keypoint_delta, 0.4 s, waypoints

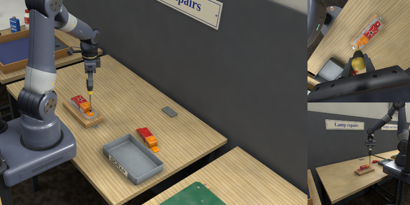R -215 904 1425, 0 100 0, -17 0 99, 31. Base. Camera 1136, 4 57 82, 100 -8 0

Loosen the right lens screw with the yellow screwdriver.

R502499498462499520535500480 B500500500
